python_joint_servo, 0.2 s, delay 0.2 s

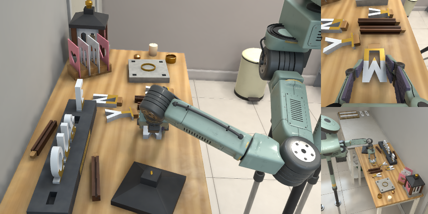R joints -86 75 82 114 -115 -85 -117, 614 66 829, -2 -64 -77, -100 3 0, 57. Torso joints 612. Base. Camera 673 947 1489, -7 -83 -55, -100 4 7
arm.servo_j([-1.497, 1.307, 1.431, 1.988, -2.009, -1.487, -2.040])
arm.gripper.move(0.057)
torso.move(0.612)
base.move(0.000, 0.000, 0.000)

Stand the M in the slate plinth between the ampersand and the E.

arm.servo_j([-1.488, 1.344, 1.395, 1.989, -2.051, -1.496, -2.061])
arm.gripper.move(0.047)
